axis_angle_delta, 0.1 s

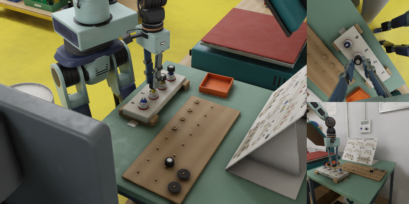R 430 -27 106, 0 -1 -100, -100 2 0, 26. Base. Camera 1208 -640 771, -62 49 -61, 63 78 -1

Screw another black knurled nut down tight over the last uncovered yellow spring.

position: 0.0 0.0 -0.1; rotation: -0.01 -0.01 -1.00 29.5; gripper: 2.0
